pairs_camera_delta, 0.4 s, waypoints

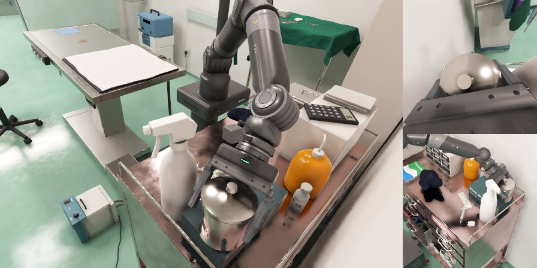R 33 147 411, -47 87 -12, -82 -39 41, 100. Camera 1403, 7 -78 -62

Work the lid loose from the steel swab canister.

position x=-8 y=+16 z=+5 rotation rx=-2.8 ry=-1.3 rz=+2.2 grip=-10
